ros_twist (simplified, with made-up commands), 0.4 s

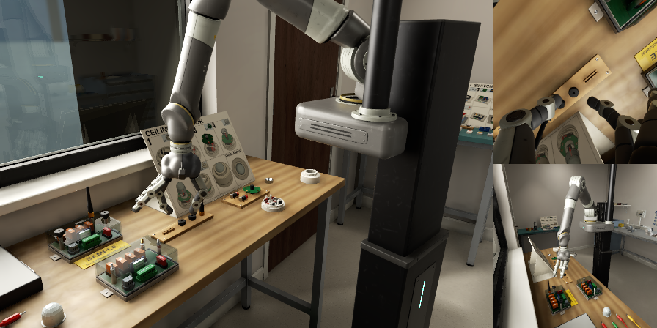R 418 345 69, 3 5 -100, 54 84 5, 46, tips 0 -36 176, 30 124 157, 0 33 178, -30 123 159. Base. Camera -462 858 550, 71 -62 -32, -66 -75 1

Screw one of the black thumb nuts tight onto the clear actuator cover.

twist: {linear: {x: -0.001, y: 0.001, z: -0.060}, angular: {x: 0.00, y: 0.00, z: 0.00}}
gripper: {position: 0.035}
thumb: {thumb_x: 0.000, thumb_y: 0.013, thumb_z: 0.000}
index: {index_x: 0.000, index_y: 0.000, index_z: 0.000}
middle: {middle_x: 0.000, middle_y: -0.014, middle_z: -0.001}
ring: {ring_x: 0.000, ring_y: 0.000, ring_z: 0.000}
cmd_vel: {linear: {x: 0.000, y: 0.000}, angular: {z: 0.000}}
